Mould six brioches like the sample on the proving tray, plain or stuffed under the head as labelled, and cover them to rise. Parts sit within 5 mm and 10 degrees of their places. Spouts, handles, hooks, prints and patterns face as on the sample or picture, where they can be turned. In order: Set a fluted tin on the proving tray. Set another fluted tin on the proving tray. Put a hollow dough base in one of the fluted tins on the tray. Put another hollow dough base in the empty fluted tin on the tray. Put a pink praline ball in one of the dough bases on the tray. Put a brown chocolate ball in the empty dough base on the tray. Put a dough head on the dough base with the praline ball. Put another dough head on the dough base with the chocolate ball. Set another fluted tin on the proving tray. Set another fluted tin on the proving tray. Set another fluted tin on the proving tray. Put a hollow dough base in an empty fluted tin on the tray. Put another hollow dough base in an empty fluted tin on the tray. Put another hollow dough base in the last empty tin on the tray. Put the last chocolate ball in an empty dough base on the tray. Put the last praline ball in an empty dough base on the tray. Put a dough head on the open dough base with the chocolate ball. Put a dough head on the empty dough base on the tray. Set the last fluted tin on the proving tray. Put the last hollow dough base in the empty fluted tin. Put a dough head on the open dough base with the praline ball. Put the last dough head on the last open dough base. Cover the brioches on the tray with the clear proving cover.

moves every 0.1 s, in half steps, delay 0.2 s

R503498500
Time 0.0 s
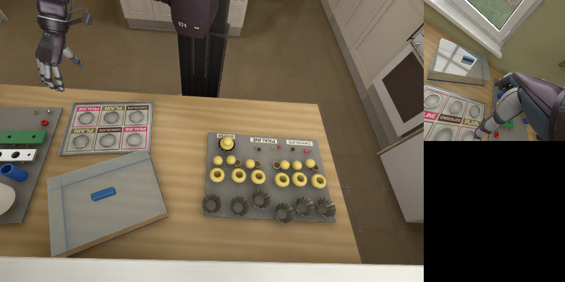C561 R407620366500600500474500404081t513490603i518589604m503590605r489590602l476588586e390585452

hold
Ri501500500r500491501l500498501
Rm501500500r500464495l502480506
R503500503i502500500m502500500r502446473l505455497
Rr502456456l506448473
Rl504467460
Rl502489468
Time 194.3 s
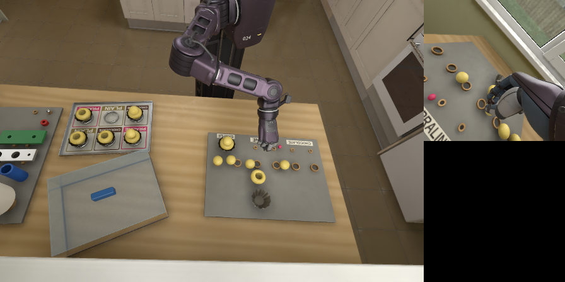C561 R553666339500600500512500401008t513527604i520548606m505548606r492533550l482533545e483607378

R380500491501530501500
R383498494500528503500
R383498497500528503500
R383498500500528500500
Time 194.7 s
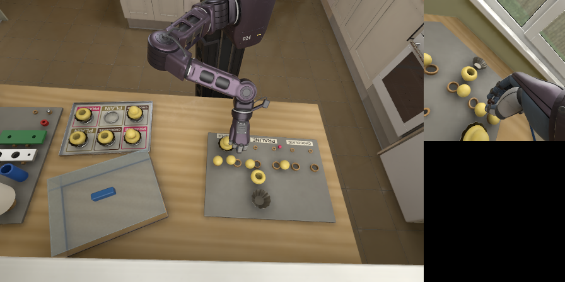C561 R529666336501600500492500400008t513527604i520548606m505548606r492533550l482533545e467610387

R381500501500530500500
R381500504500530500500
R383498506499530501500
R383498508499528501500
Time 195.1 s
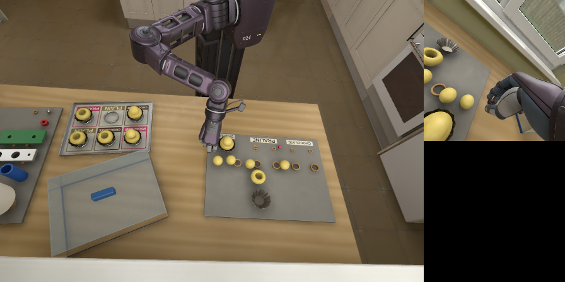C561 R506666336501600500473500404008t513527604i520548606m505548606r492533550l482533545e454614398

R381498510500528503500
R382500514501530501500
R382500517501530501500
R384500518500530500500e471524559
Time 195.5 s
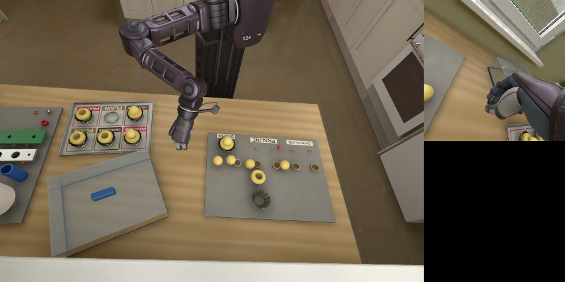C561 R482666337500600500455500411008t513527604i520548606m505548606r492533550l482533545e445618410

R384498521499528501500
R385500523499528501500m500496498r500501499l500501499
R387500527501528501500e481500546
R388500528501530501500e484490544
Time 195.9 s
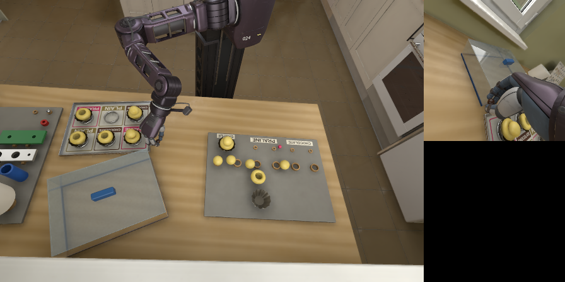C561 R459666341501600500438500422008t513527604i520548606m505548606r492533550l482533545e440623421

R386498530500530500500e485478539
R386498533499530501500e487474535
R389500535499528501500
R392504535500528503500
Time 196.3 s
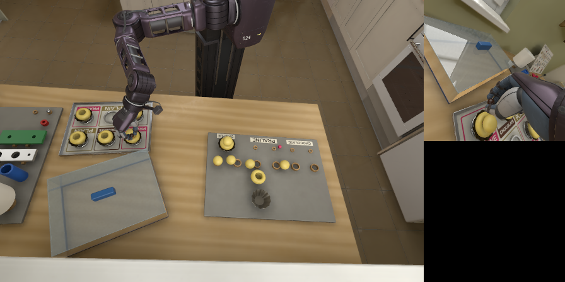C561 R436666346501600500423501436008t513527605i520548606m505547606r492534549l482534544e437619429

R405516531501520501500
R422530526500512500500
R455538516499506501500
R482538507
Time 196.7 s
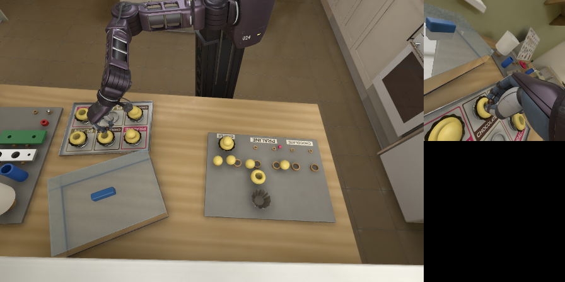C561 R415668353501600500414501449008t513527605i520548606m505547606r492534549l482534544e436618434

R500524500
hold
hold
hold
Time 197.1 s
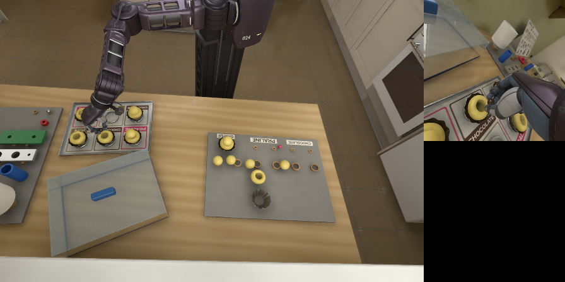C561 R411674354500600500413500451008t513527605i520548606m505547606r492534549l482534544e436618434

hold
hold
hold
R504498499
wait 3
R501514499
R501528499
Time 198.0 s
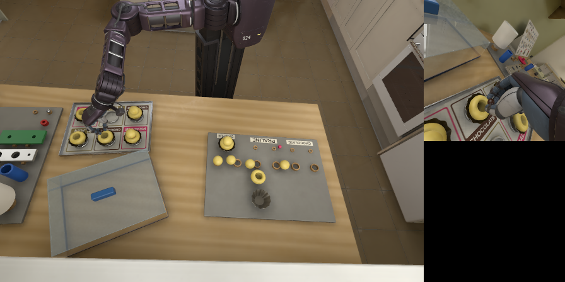C561 R411674354500600500413500450008t513527605i520548606m505547606r492534549l482534544e436618433

R501532499
R501524499
R503512500e500490489
R503504500e502490493
